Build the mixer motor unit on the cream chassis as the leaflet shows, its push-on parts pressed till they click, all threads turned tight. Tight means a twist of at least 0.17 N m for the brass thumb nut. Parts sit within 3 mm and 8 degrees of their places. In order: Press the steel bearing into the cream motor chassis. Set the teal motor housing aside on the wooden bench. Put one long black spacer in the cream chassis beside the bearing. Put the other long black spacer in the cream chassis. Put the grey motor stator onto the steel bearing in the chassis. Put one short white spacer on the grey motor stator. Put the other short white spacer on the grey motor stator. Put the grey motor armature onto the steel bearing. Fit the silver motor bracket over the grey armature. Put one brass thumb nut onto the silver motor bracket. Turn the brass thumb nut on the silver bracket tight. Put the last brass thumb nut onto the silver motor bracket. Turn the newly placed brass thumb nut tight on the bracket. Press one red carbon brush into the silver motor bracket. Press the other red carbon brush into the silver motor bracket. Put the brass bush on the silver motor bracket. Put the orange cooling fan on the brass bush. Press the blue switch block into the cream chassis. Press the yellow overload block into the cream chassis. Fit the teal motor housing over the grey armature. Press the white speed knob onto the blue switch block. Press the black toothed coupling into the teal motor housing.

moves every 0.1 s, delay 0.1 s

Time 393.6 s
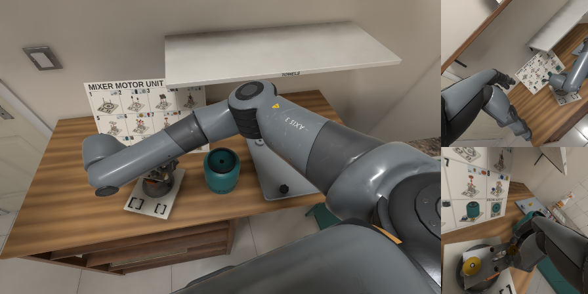C554 R454641330499600500585501553027t515523623i525568624m506566623r487540562e518567321 L396527283500600499500499400096t517513622i529394623m506393625r482393621e376546203 E480554

R499498500500473500500t501498500m500504501r500500504
R499498500500453500500e521478515
R501499500500445500500i500501500m500501500
R502500500500444500500t501505500i500496500m500496500r500500501e530473515
R502500499500444500500t501506500m500495500
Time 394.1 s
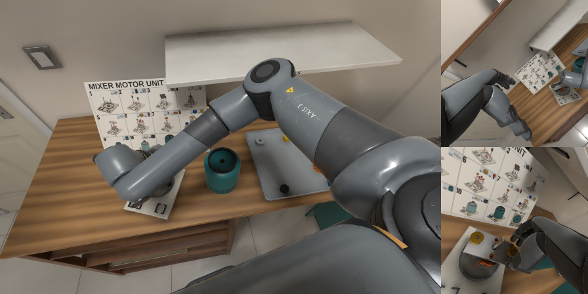C554 R453640330500600500532500595035t516520623i526572625m506572624r487540566e526560327 L396526283500600500500500400096t517513622i529394623m506393625r482393621e377546203 E480554

R501500499500444500500t500505500i500495500e538474511
R500501499499444500500t500503500i500495500m500495500
R500501500499450500500t500498500i500495500m500496500e533481505
R501500501499471501500t500502500i500499500m500499500
R500500501499498501500t501509499i500497499m500497499r500500498
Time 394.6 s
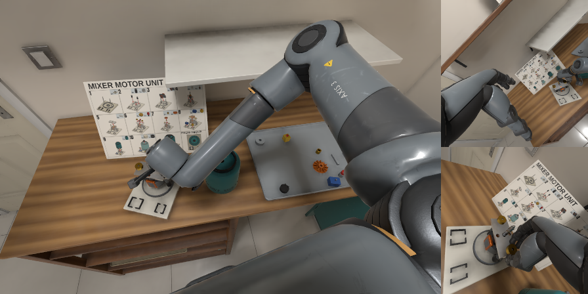C554 R454641330501600500441500581023t517525623i525565625m506565624r487540567e543547331 L396526283500600500500500400096t517513622i529394623m506393625r482393621e377546203 E480554

R499501500500527501500t501516497i500494498m500494498r500500497e482511499
R498500500500548501500t501516496i499493498m500493497
R498500501500556500500t502516496i499492498m500494498r500500497e464523493
R498500502500558499500t504515496i499492498m500496499r500500497
R498500502501558499500t505515496
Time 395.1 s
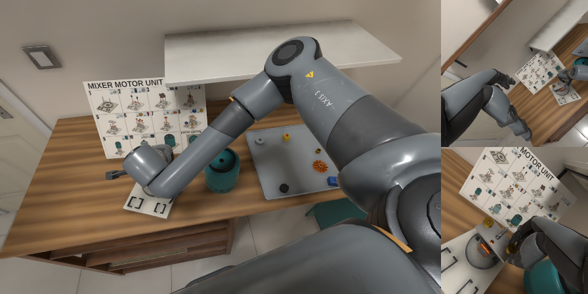C554 R454640330499600499502501600015t514529623i525563624m506559622r487540563e535553331 L396526283500600500500500400096t517513622i529394623m506393625r482393621e376545203 E480554

R498499503501558500500t504510498i500495499m500498500e466527484
R498499503501557500500t501503500i500499500m500500499r500500501
R499500503501550499500t501500500i500501500m500501500r500500502e474512485
R499499503500530499500t501499500i500502500m500502500
R499498503500504500500t501499500i500503500m500502500e494491500
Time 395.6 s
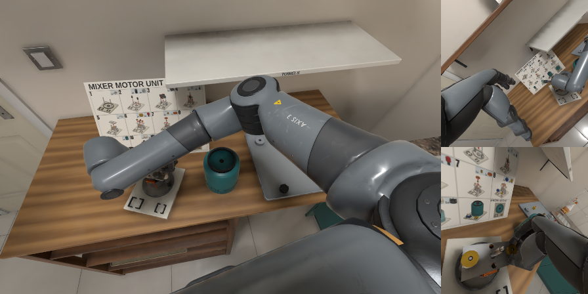C554 R454641330500600500583501556018t513527623i525563624m506561623r487540563e519566323 L396526283500600500500500400096t517513622i529394623m506393625r482393621e376546203 E480554

R500498502501475500500t501499499i500504500m500502499e508483508
R500498501501454500500t501494500i501507500m500508500r500500501
R501499500500445500500t503493499m500510500r500500502
R501500499499444500500t503501500i500496500m500500502r500500503
R501500499499444500500t502502500i500496500m500498501r500500503
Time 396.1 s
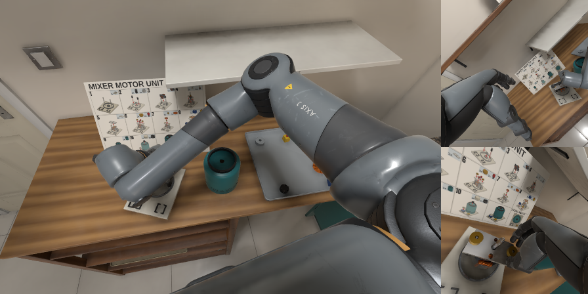C554 R453640330500600500532500595033t515521623i526571624m506570623r487540564e525558327 L396526283500600500500500400096t517513622i529394623m506393625r482393621e377546203 E480554

R500501500500444500500t501501501m500497501e536477510
R500502500500444501500t500501500i500501500
R501501499499450501500t501507499i500498500m500497499r500500499e534480505
R502501499499471501500t500504500m500497500r500499500
R500500501500498501500t500504500i500497500m500497500r500500501
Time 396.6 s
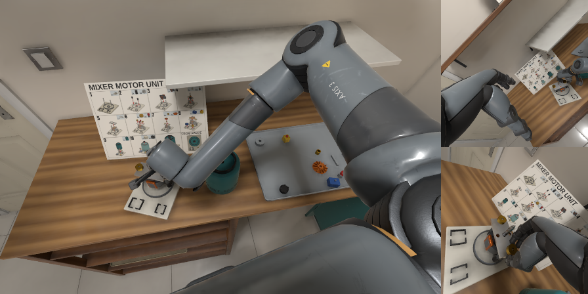C554 R454641330500600500441500581023t517526623i525566624m506566624r487540566e542547331 L396527283500600499500499400096t517513622i529394623m506393625r482393621e376546203 E480554

R499500501500527500500t499500500i500499500m500501500r500500501e483510499
R498501501500547500500t501507498i500497499m500498499r500501498
R498500500500556500500t502513497i500495499m500495498r500500497e465522493
R499499501500558500500t502516496i500494498m500494498r500500497
R499499502501557500500r500500497e465526487
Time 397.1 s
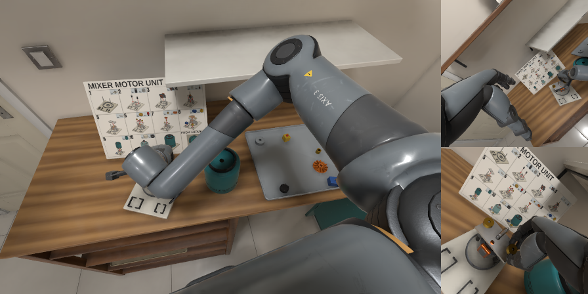C554 R454641330499600499502501600018t516528623i525563624m506561623r487540565e534552330 L396526283500600500500500400096t517513622i529394623m506393625r482393621e377545203 E480554

R499499502501557500500t502510498i500496499r500500499
R499499503500558499500t501502500i500499500m500501500r500500501e470525483
R499499503500551499500t501499500i500501500m500502500
R500498502501530499500t502498500i500502500m500503500e485506491
R500498502501504500500t502498500i500503500m500503500e495489500
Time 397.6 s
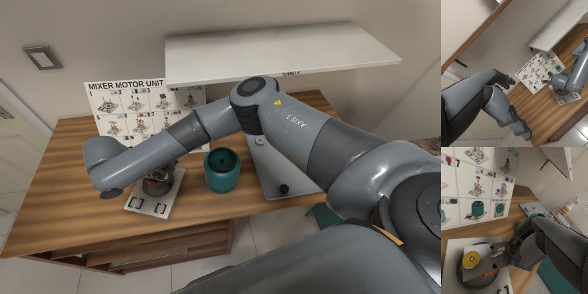C554 R454641330499600500583501556020t514527623i525563624m506563623r487540564e519566323 L396526283500600500500500400096t517513622i529394623m506393625r482393621e377546203 E480554

R500498501500474500500t501497500i500504500m500503500e505478508
R501499500500453500500t501495500i501507500m500508501r500500501
R502500499500445500500
R501500499500444500500t501506500i500497500m500498501r500500502
R501500500499444500500t501506501i500497501m500497501
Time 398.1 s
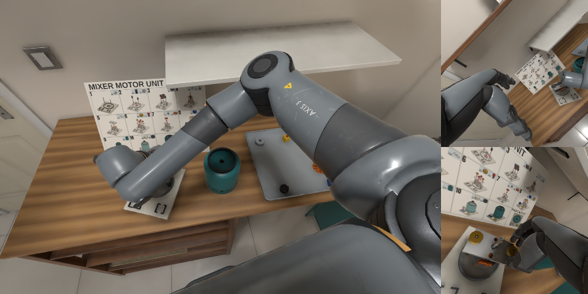C554 R453641330500600500532500595033t516522623i526571624m506571624r487540565e524557327 L396527283500600500500500400096t517513622i529394623m506393625r482393621e376546203 E480554

R500500500499444500500m500496500e536478511
R500501500500444501500t500499500i500496500m500496500e537477508
R501501500500451501500t500504499i500499500m500499500
R502500501500471501500t500509498i500497499m500497499r500500498
Rt501517496i500494498m500494498r500500497
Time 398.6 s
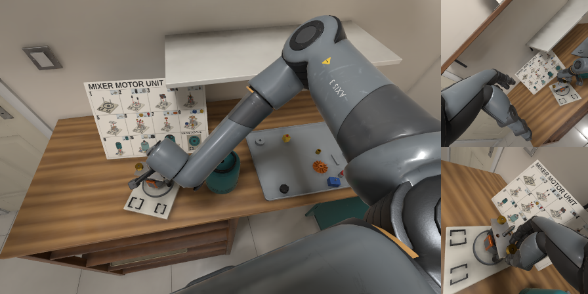C554 R454641330500600501441500581022t517527624i525565625m506565624r487540567e542545331 L396526283500600500500500400096t517513622i529394623m506393625r482393621e376546203 E480554

R499500501499499500500t501517495i499492497m500493497
Ri499491498m500494498r500500497
Ri499491498r500500497
Rt501510497i500494498m500497499r500500499
Rt501503500i500499500m500499500r500500501
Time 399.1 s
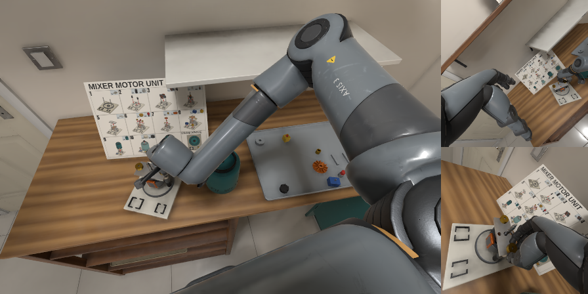C554 R454641330500600500438500579016t516530623i525565624m506561623r487540562e544545332 L396526283500600500500500400096t517513622i529394623m506393625r482393621e377546203 E480554

R499500501t500499500i500501500m500501500r500500502
Rt500499500i500502500m500502500
Rt500499500i500503500m500503500
Rt500499500i500503500m500504500
Rt500494500i501506500m500508501r500500501
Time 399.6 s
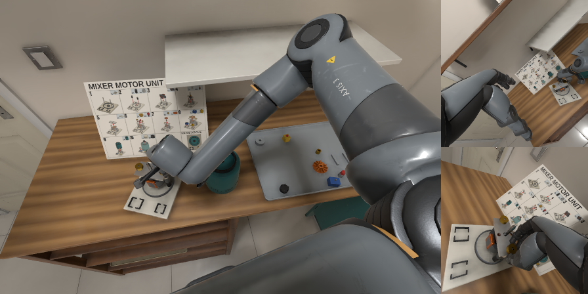C554 R454641330500600500439500579022t516527624i525567624m506563623r487540564e544545332 L396526283500600500500500400096t517513622i529394623m506393625r482393621e377546203 E480554

Rt501493500i500504500m500508501r500500502
Ri500503500r500500502
Rt500498500m500503501r500500502
Ri500501500
Rm500501500
Rm500501500
hold
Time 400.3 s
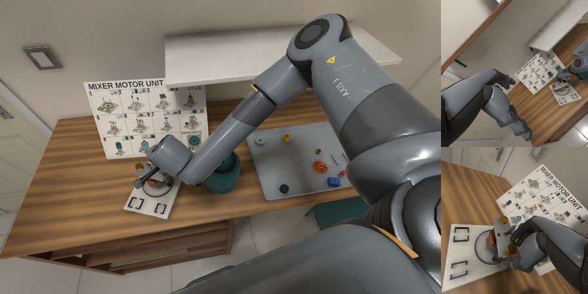C554 R454641330500600500439500579035t517521624i526573624m506573625r487540566e544545332 L396526283500600500500500400096t517513622i529394623m506393625r482393621e377546203 E480554

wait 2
Re510516500
Re518530500
R501501500e520535498
Re519535496
Re517535494
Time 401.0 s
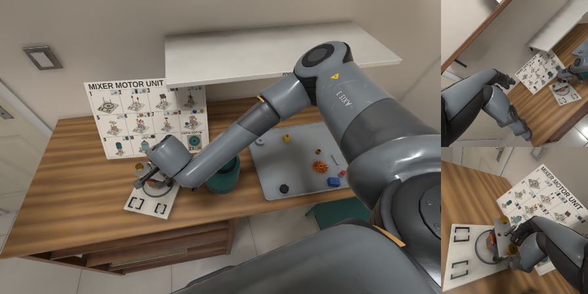C554 R454641329500600500439500579036t517521624i526573624m506573625r487540566e550555331 L396527283500600500500500400096t517513622i529394623m506393625r482393621e377546203 E480554

Re515537491
Re514536489
Re512536487
Re508526490
hold
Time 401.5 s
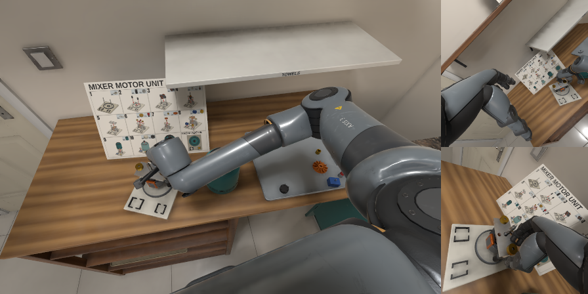C554 R454641330500600500439500579036t517521624i526573624m506573625r487540566e557574327 L396527283500600500500500400096t517513622i529394623m506393625r482393621e377546203 E480554

hold
hold
Rt500505500i500496500m500496500
Ri499491500m500495500
Rt500505500i500496500m500495500
Rt500505500i500496500m500495500
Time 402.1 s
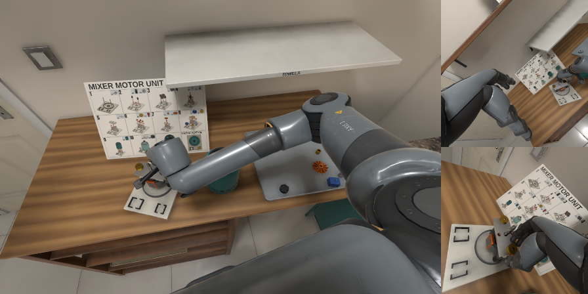C554 R454641330500600500439500579029t517524624i526569625m506570625r487540566e558577325 L396526283500600500500500400096t517513622i529394623m506393625r482393621e377546203 E480554

Rt500504500i500497500m500495500
Rt500504500
Rt500502499i500499500m500499499
Rt501508498i500498499m500498499r500500498
Rt502513496i500495498m500496498r500500497
hold
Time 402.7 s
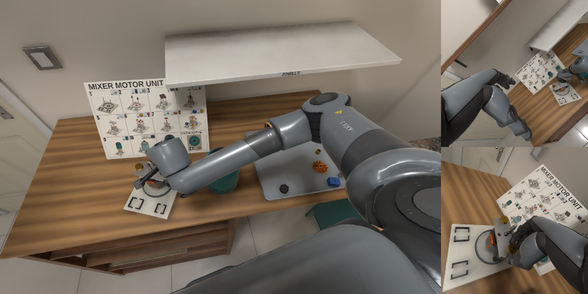C554 R454641330500600500439500579020t517528623i525565625m506564624r487540566e558577326 L396526283500600500500500400096t517513622i529394623m506393625r482393621e377546203 E480554

Rt501514496i500494498m500496498r500500497
Rr500500497
Rt501515496i499492498m500495498
Rr500500497
hold
R499499501500508500500m500496499r500501497
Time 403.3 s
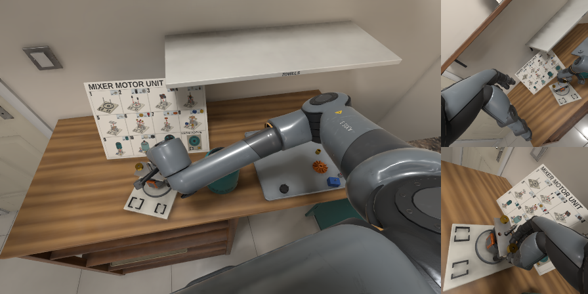C554 R454641330500600500439500579016t516530623i525564624m506561623r487540561e558577326 L396526283500600500500500400096t517513622i529394623m506393625r482393621e377546203 E480554

R498499501500530500500
R498499502501549500500
R498499502501556500500t503515495r500501498e455529483
R499499502501554500500
R499498502501547500500
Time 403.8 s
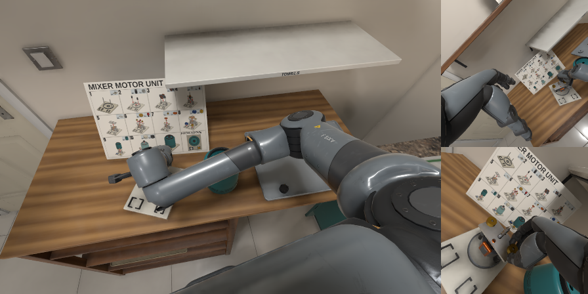C554 R453641330499600499494501600016t515529623i525563624m506561623r487542558e545587321 L396526283500600500500500400096t517513622i529394623m506393625r482393621e376546203 E480554

R499498501501541500500e464508486
R499499501500541500500t503510498i500497499m500497499e463476506
R499499502500545500500t501501500i500499500m500499500e461453516
R500498503500545499500t500499500i500501500m500501500e464454511
R500497502500529499500t500499500e477471505
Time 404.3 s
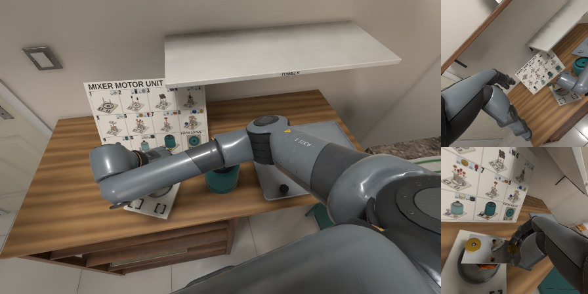C554 R453641330499600500569501573017t514528623i525563624m506562624r487542556e525583318 L396526283499600500500500400096t517513622i529394623m506393625r482393621e376546203 E480554

R500497501500508499500t500499500i500503500m500502500e492481505
R501497501500479500500t500498500i500503500m500502499e507479512
R501498501500456500500t501493500i501507500m500508499r500499503
R502500499500446500500t502494500m500509500r500499505e528473519
R501500499500444500500t503504500i500498500m500498501r500498510
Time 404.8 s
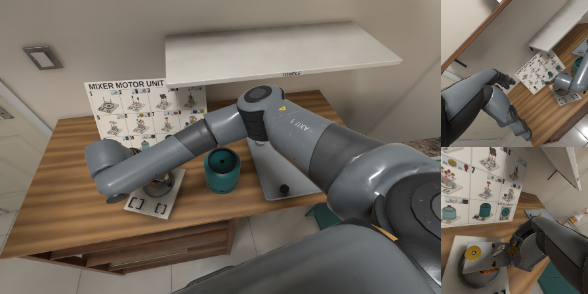C554 R453640330499600501563500578026t514524623i525567624m506567623r487542557e524569323 L396527283500600500500500400096t517513622i529394623m506393625r482393621e377546203 E480554

R500500500499444500500t502506500i500497500m500497501e535471516
R500501500499444500500
R501501500500444500500t500499500i500497500m500496500e538475509
R502501500500448500500t499499500m500496500
R502500500500467501500i500497500
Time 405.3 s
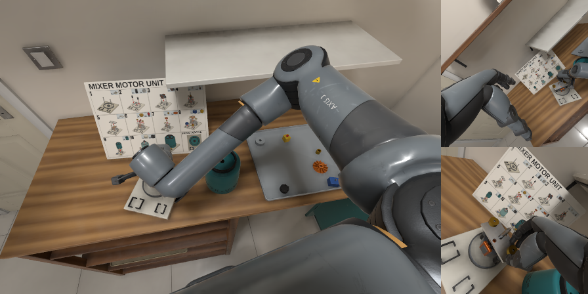C554 R453641330500600500465500594025t517525624i525567624m506567624r487540567e542555331 L396527283500600500500500400096t517513622i529394623m506393625r482393621e377546203 E480554

R501501501499491501500t500506499i500501500m500499499
R499501501499521501500t501512497i500497499m500497498r500500498e486506499
R498500500500545500500t502517496i500494499m500495498r500500497
R497499500500555500500t502516496i499493498m500494498
R497499501500558500500t503516496r500500497e462527489
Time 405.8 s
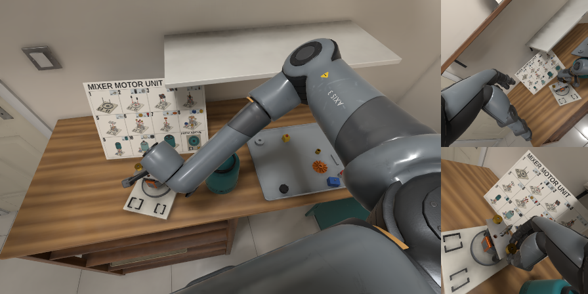C554 R454641330500600500467500594018t515529623i525564624m506561623r487540565e542555331 L396526283499600499500499400096t517513622i529394623m506393625r482393621e376546203 E480554

R498499502501558500500t504516496i499493498r500500497
R498499503501558500500t504512497i500495499r500500498e464526483
R498499503501558500500t502504499i500499500m500499500r500500501
R498499503501554499500t501500500i500501500m500501500r500500502e468512483
R499498503500535499500t501499500i500502500m500501500e478495492
